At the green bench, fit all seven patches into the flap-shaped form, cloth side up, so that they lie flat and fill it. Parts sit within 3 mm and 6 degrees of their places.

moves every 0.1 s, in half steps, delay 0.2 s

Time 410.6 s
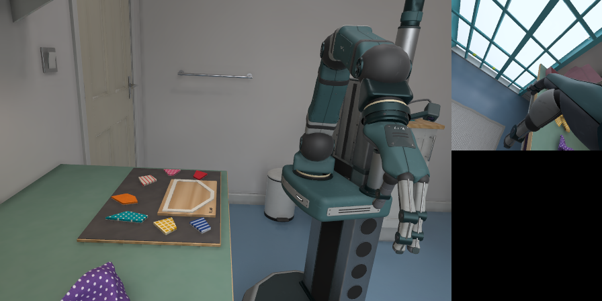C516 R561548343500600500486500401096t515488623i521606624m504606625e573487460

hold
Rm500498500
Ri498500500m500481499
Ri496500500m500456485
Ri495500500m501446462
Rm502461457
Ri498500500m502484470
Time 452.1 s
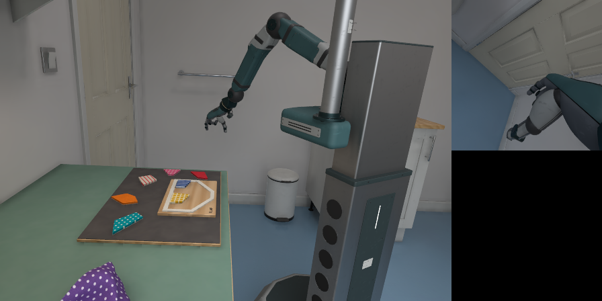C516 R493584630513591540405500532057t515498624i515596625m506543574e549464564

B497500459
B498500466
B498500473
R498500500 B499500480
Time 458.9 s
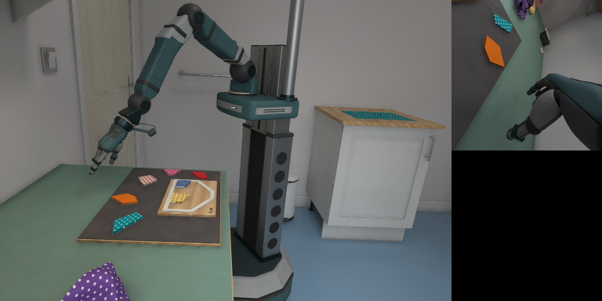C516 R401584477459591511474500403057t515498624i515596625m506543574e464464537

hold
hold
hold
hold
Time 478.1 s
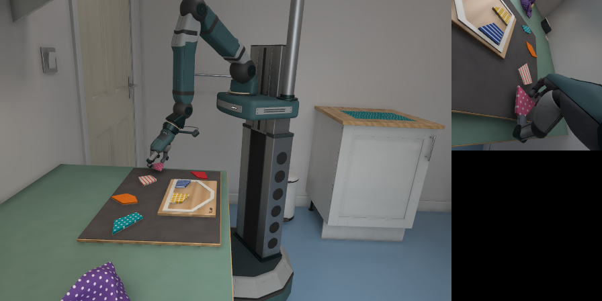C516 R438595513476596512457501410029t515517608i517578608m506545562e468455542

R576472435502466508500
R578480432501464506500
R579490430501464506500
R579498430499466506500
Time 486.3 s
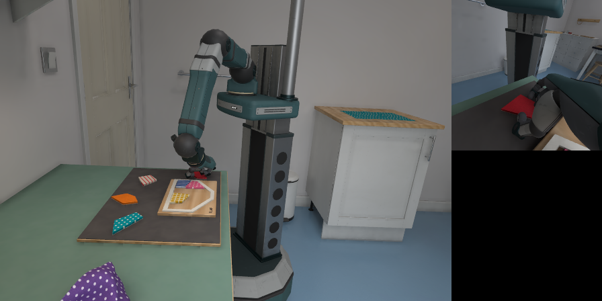C516 R476601507470586540581501559022t518521606i518571607m506544565e487483513

R486504501477472478500
R487504499477468476500
R487504499479468476500
R492504500486480484500
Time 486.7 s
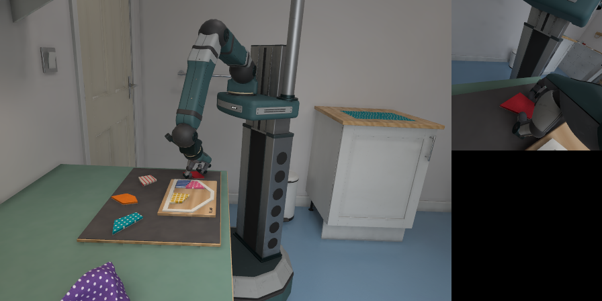C516 R473601506478596519569501573022t518521607i517571607m507545563e485476516

hold
R500506500
hold
Rt500511496i501489496
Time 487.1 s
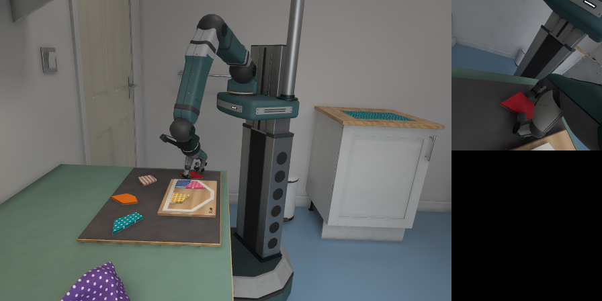C516 R472601506485598509560501580022t517521607i517571607m507545562e484474518

Rt500504499i500496499
Rt500499500i500501500
Rt500497500i500502500
hold
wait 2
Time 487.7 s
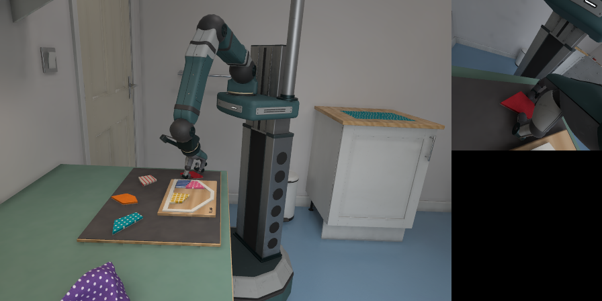C516 R472602506485598509560501580025t517519607i517572607m507545562e484475518

Rt500501500
R500498500i500501500m500499503
R500492500m500498507
R500486500m500499506
R500480500t499500500m500500506
R498476498500502500500t498495502i498507503m500500505
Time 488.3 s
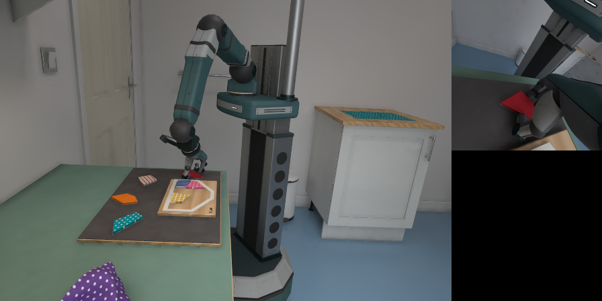C516 R472601506485598509560501580024t517519607i517573607m507543567e484473518

R492474491498510509500t498492506i498509507
R486474483496522519500t499493505
R477470470493542532500m499500501
R468468458489558543500
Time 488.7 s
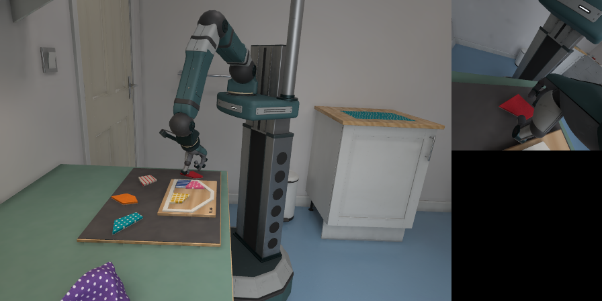C516 R471596505482598509563505577034t515514611i515581612m507543573e485469520

R463470453485566544500m500500501
R461476451484568542500
R459480452482572539500
R461484451481574535500
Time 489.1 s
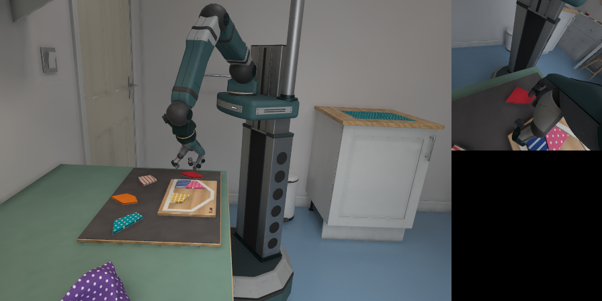C516 R464590496458590514584532545037t515511612i515582614m506543574e485464523

R461486451478576531500
R459488450477576527500
R457490450474578524500
R457494452474578520500
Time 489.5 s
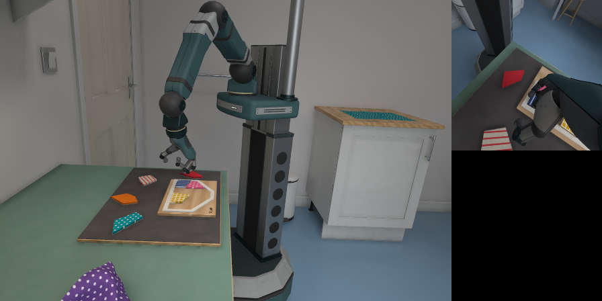C516 R455586486448581528583556492037t515511612i515582614m506543574e483463524

R457498452473578518500
R457500452470578515500
R457504452468580511500
R457508454465580508500
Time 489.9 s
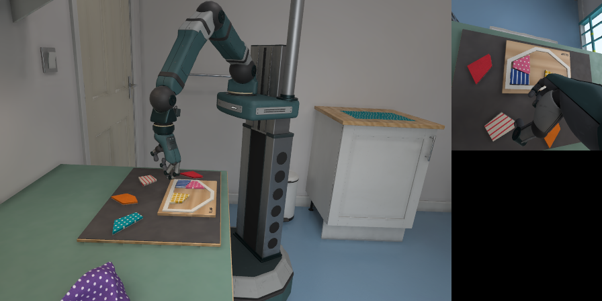C516 R446585476457580541554559441037t515511612i515582614m506543574e480464525

R457512454464578504500
R457514454461576500500
R457516454461576498500
R458522458458574495500
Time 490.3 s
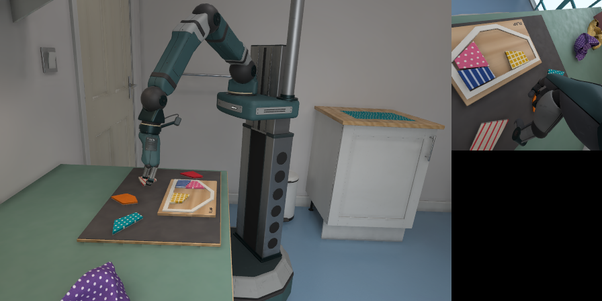C516 R439587467474588541514545412037t515511612i515582614m506543574e477466526

R461526459458568493500
R463528463459562492500
R472526473468546493500
R482524483476530495500
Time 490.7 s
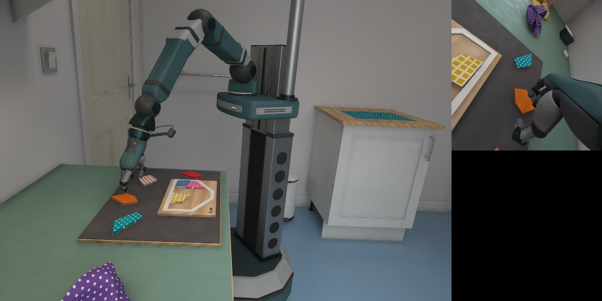C516 R430592456497598518460516410037t515511612i515582614m506543574e473472525

R492514491487514499500
R498506498
R500500502500500500500
R500500502
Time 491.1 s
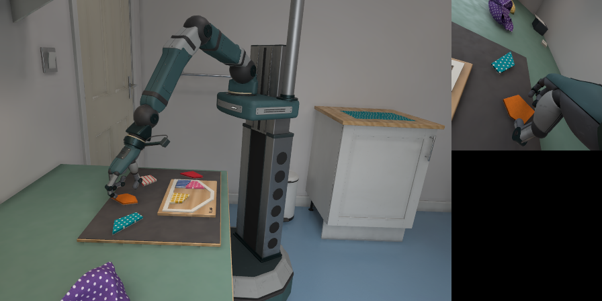C516 R427595452503600504444505417037t515511612i515582614m506543574e471475524

R500500500
R500502500
R500510500
R500516500
R500520500
